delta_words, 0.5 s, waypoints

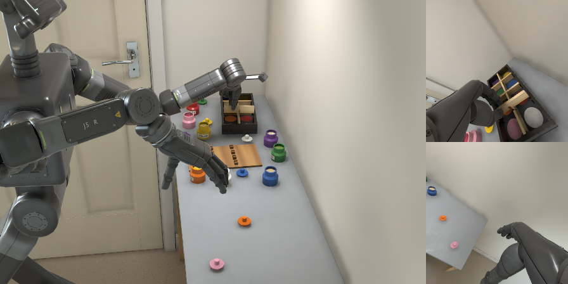R -46 692 939, 0 100 0, 100 0 7, 96, tips 15 -12 123, 21 106 124, 4 106 125, -13 107 122, -28 104 102. L 66 946 1749, -4 100 7, 1 7 -100, 1, tips 15 -39 125, 23 -55 126, 6 -55 126, -11 -43 56, -22 -42 51. Base. Camera 1030, 0 53 85, 100 1 0

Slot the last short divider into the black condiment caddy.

R right 0 L left 1 down 7 tipaway 1 tipleft 1 close 1t501486495i499506498m499506497r500500500l500500500 B500500500
